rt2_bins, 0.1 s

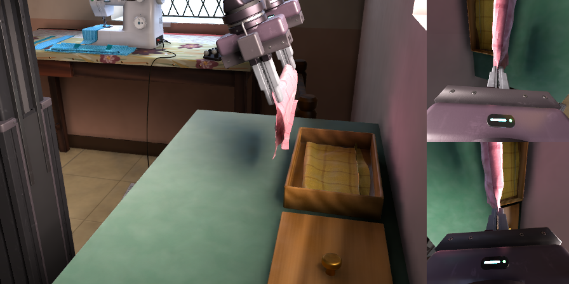R 427 -3 186, 38 0 -93, 93 0 38, 2. L 428 212 185, 36 0 -93, -93 0 -36, 2. Base. Camera 514 -738 428, -23 88 -41, 97 25 -1

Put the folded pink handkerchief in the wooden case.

0 145 123 126 128 121 128 243 145 124 126 128 121 128 255 128 128 128
